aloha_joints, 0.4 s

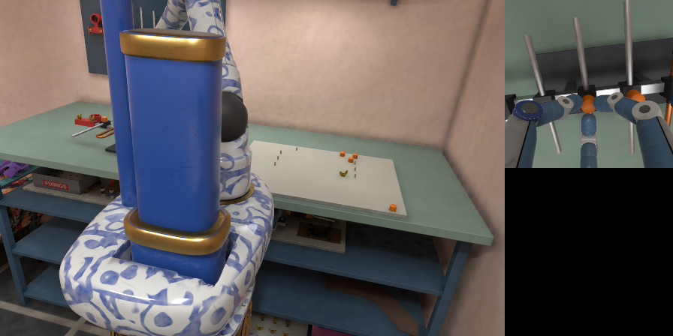R joints -30 37 17 91 -6 55 -2, 416 352 110, -8 5 -100, 65 76 -1, 16, tips 0 -17 145, 13 7 143, -14 8 145. Torso joints 532. Base. Camera -657 -234 500, 89 20 -41, 24 -97 6
[-0.525, 0.640, 0.294, 1.590, -0.097, 0.958, -0.043, 0.11, 0.000, -0.017, 0.145, 0.013, 0.007, 0.143, -0.014, 0.008, 0.145, 0.532, 0.000, 0.000, 0.000]

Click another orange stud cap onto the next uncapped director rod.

[-0.519, 0.614, 0.299, 1.582, -0.091, 0.992, -0.047, 0.29, 0.000, -0.029, 0.147, 0.025, 0.015, 0.147, -0.026, 0.015, 0.146, 0.532, 0.000, 0.000, 0.000]
